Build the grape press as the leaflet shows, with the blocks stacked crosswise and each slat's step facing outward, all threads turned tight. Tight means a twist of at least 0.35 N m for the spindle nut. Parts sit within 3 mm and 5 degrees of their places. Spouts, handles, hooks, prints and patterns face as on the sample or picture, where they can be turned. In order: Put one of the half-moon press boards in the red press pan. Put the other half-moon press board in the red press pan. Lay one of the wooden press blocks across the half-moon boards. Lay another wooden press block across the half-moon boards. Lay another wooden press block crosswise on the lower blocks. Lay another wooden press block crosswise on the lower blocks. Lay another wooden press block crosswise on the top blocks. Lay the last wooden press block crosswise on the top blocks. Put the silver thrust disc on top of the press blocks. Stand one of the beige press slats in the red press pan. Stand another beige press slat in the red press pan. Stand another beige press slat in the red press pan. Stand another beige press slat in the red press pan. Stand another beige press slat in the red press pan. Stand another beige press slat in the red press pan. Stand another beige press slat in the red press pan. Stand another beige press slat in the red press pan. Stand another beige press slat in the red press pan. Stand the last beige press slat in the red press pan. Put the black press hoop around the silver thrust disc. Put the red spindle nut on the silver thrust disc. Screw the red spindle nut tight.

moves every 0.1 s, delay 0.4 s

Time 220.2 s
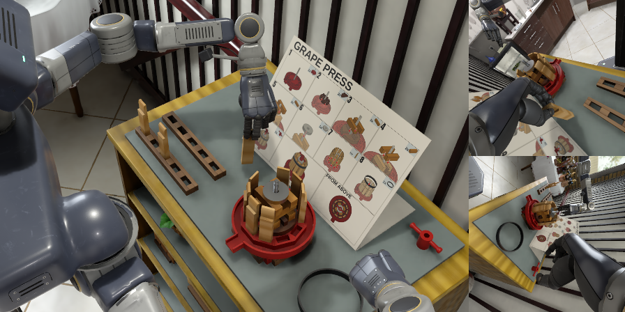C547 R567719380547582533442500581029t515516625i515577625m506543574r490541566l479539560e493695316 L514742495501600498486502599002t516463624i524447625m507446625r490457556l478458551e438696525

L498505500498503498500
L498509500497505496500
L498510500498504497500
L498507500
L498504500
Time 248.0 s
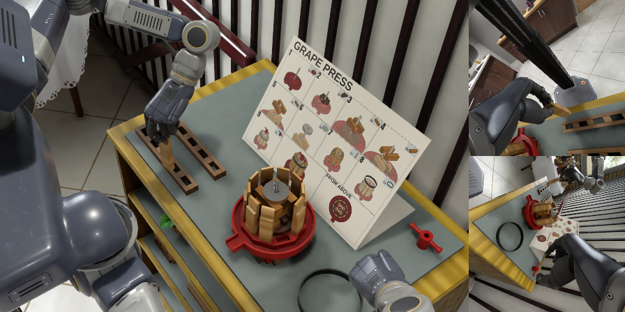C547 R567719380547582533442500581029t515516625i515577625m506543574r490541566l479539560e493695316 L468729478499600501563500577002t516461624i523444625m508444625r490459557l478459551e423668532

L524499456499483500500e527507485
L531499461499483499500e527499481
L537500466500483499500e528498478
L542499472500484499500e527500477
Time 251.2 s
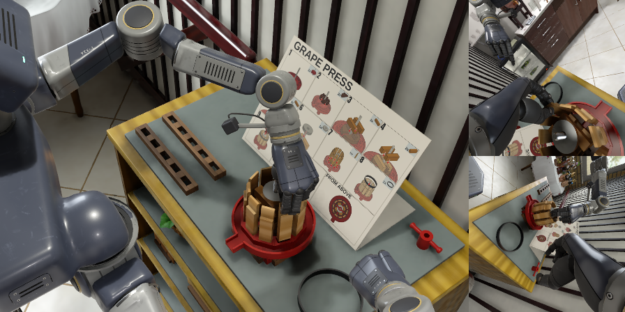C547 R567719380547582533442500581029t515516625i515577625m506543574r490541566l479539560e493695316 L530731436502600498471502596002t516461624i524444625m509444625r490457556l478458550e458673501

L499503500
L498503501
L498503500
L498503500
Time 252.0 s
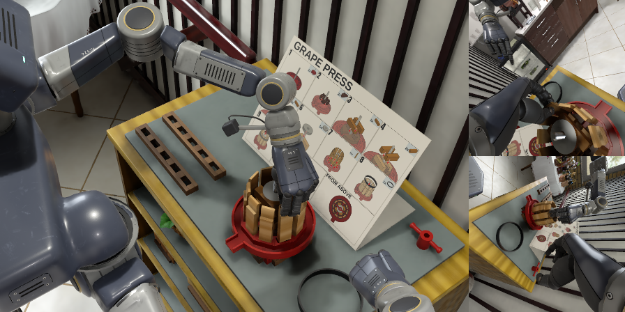C547 R567719380547582533442500581029t515516625i515577625m506543574r490541566l479539560e493695316 L531733435503600498471502596002t517461624i525443625m509444625r490457556l478458550e458674501

L498500501
L499497499
L501495492
L503494484
L504494478
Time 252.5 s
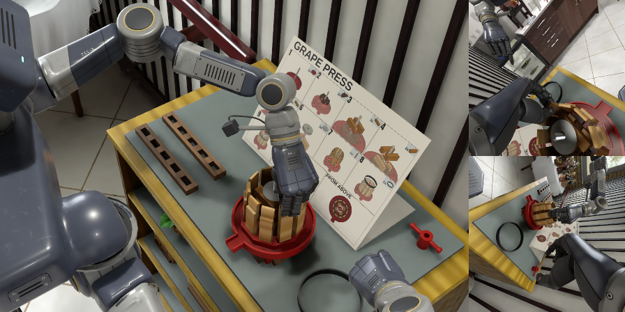C547 R567719380547582533442500581029t515516625i515577625m506543574r490541566l479539560e493695316 L531733435503600498471503596002t517461624i525443625m509444625r490457556l478458550e458674501

L505495477e509500480
L504496481e508497481
L503496486500500499500
L501497493
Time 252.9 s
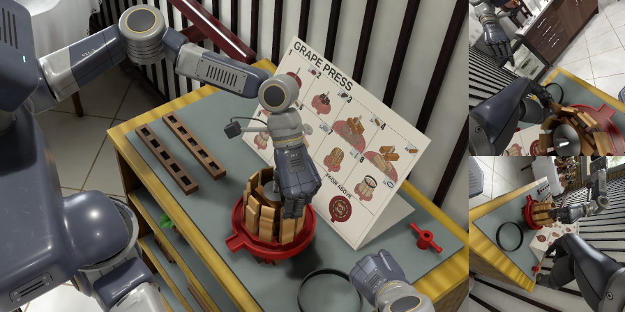C547 R567719380547582533442500581029t515516625i515577625m506543574r490541566l479539560e493695316 L532731432502600498471502596002t517461624i525443625m509444625r490457556l478458550e460674498

hold
hold
hold
L495501508499502500500
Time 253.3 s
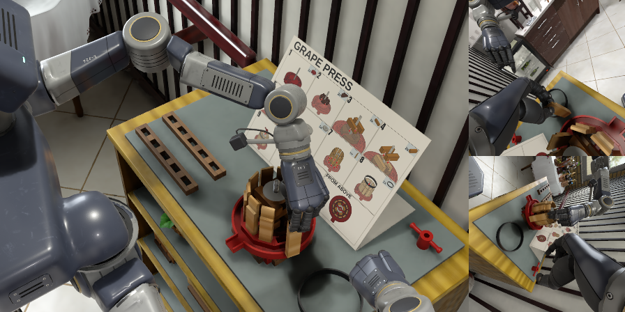C547 R567719380547582533442500581029t515516625i515577625m506543574r490541566l479539560e493695316 L534730423503600499471502596002t517461624i525443625m509444625r490457556l478458550e463673491

L493502517499504501500
L492502524498504502500
L492502524498503502500
L492502520499502501500
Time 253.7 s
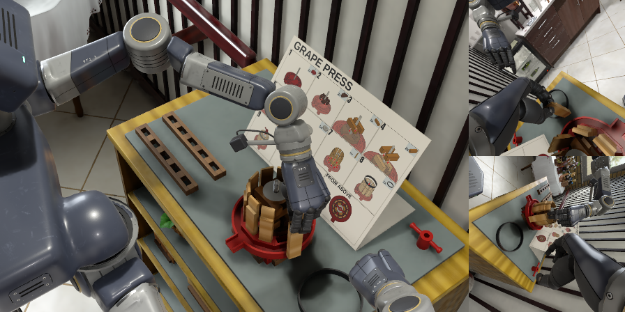C547 R567719380547582533442500581029t515516625i515577625m506543574r490541566l479539560e493695316 L534730423503600498471502596002t517461624i525443625m509444625r490457556l478458550e462673492

L494501514
L496500507
hold
L498499500
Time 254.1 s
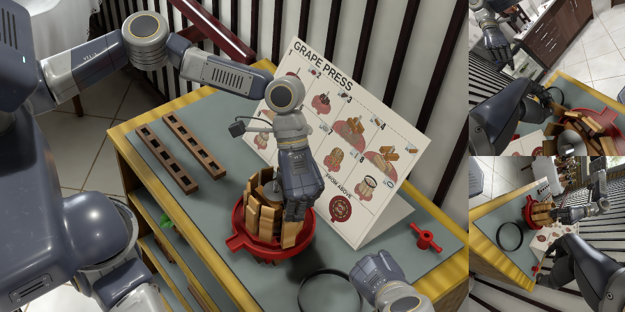C547 R567719380547582533442500581029t515516625i515577625m506543574r490541566l479539560e493695316 L532731433501600496476504597002t517461624i525443625m509444625r490457556l478458550e460676498

L498499500501500500500
hold
hold
L499499501
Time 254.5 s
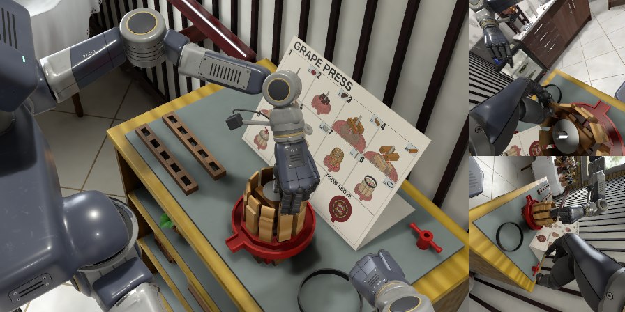C547 R567719380547582533442500581029t515516625i515577625m506543574r490541566l479539560e493695316 L531731435500600496477504597002t517461624i525443625m509444625r490457556l478458550e459676500

L499499502
hold
L498501501e501498498
L498502500
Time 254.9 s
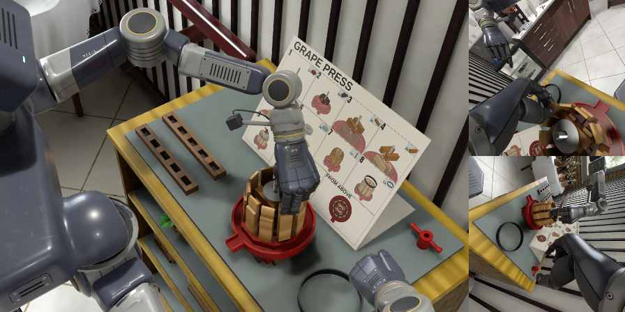C547 R567719380547582533442500581029t515516625i515577625m506543574r490541566l479539560e493695316 L531731435500600497477503597002t517461624i525443625m509444625r490457556l478458550e459676499

L499502500
L498504500
L498504500
hold
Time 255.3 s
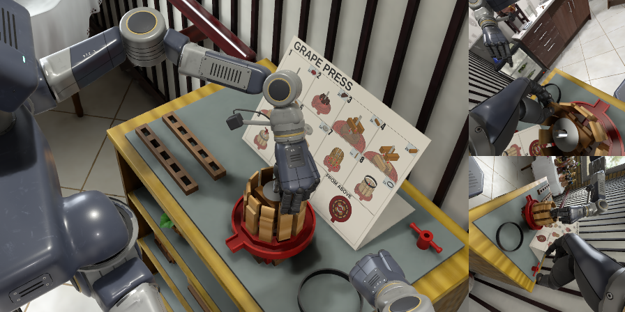C547 R567719380547582533442500581029t515516625i515577625m506543574r490541566l479539560e493695316 L531732436500600497477503597002t517461624i525443625m509444625r490457556l478458550e459675499

hold
hold
L498503501
L498507501
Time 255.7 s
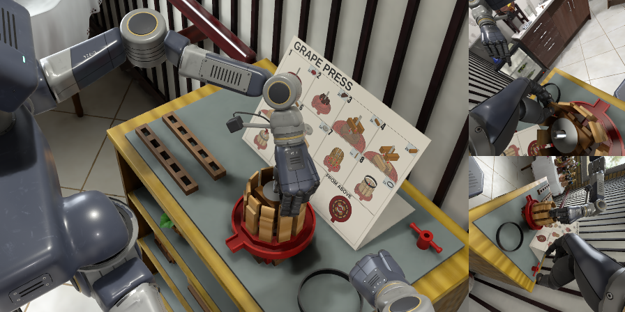C547 R567719380547582533442500581029t515516625i515577625m506543574r490541566l479539560e493695316 L531733436500600497477503597002t517461624i525443625m509444625r490457556l478458550e459676499

L499508500
L499507500
L498504500
hold
hold
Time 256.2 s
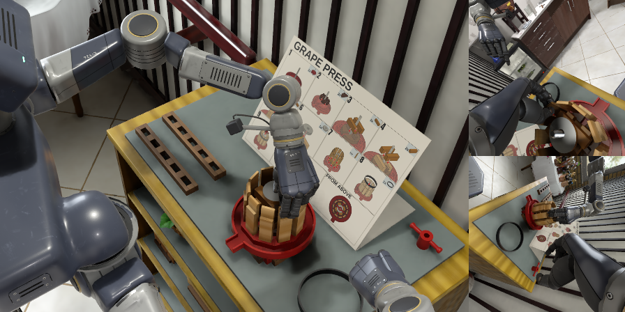C547 R567719380547582533442500581029t515516625i515577625m506543574r490541566l479539560e493695316 L531736436500600497477503597002t517461624i525443625m509444625r490457556l478458550e460678499

hold
hold
Le500515501
Re501501501 Le501525501
Re501501501 Le501527499
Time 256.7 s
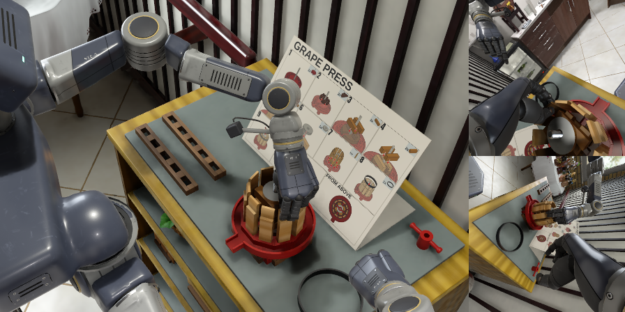C547 R567719380547582533442500581029t515516625i515577625m506543574r490541566l479539560e493695316 L531737436500600497477503597002t517461624i525443625m509444625r490457556l478458550e460679499

Le500525498
Le502524495
Le502524493
Le502525491
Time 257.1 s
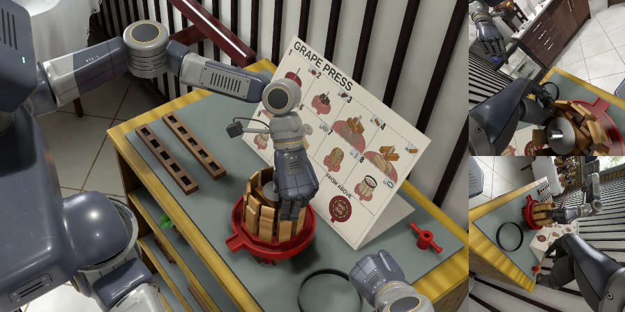C547 R567719380547582533442500581029t515516625i515577625m506543574r490541566l479539560e493695316 L531737436500600497477503597002t517461624i525443625m509444625r490457556l478458550e460686500

Le501524490
Le501523488
Le501522486
Le501520485
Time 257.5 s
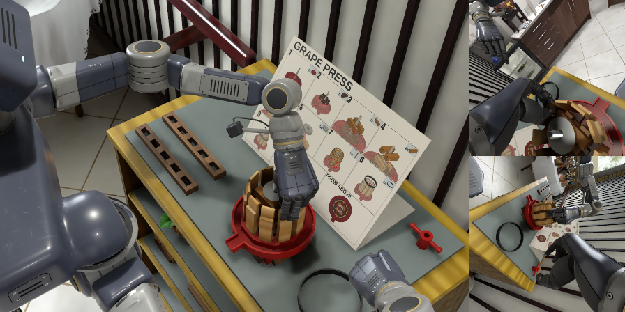C547 R567719380547582533442500581029t515516625i515577625m506543574r490541566l479539560e493695316 L531737436500600496477504597002t517461624i525443625m509444625r490457556l478458550e460697498

Le501520483
Le502518481
L499500500e501515481
Le502513480
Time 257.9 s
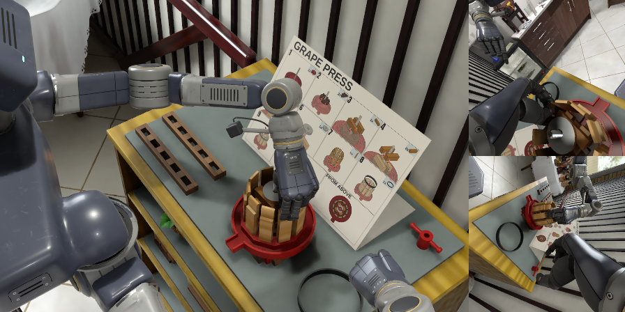C547 R567719380547582533442500581029t515516625i515577625m506543574r490541566l479539560e493695316 L531737436500600496477504597002t517461624i525443625m509444625r490457556l478458550e460707493

Lt503472487e501513479
Le501511479
Le501509478
R499502503499501501500 Lt501484494i498506498m497510495e501506481
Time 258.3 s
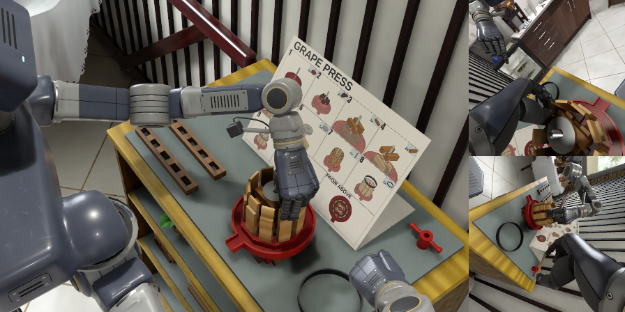C547 R567719380547582533442500581029t515516625i515577625m506543574r490541566l479539560e493695316 L531737436500600496477504597002t517461624i525443625m509444625r490457556l478458550e460714486

R501507509497504503500 L498499500t500498500i500501500m500501500
R502513514496508506500 L498498500t500501500i500499500m500499500
R503518516495511509500 L499497501t500502500i500497500m501497500
R503521515494513511500 L499493500t500503499i500496499m501496499
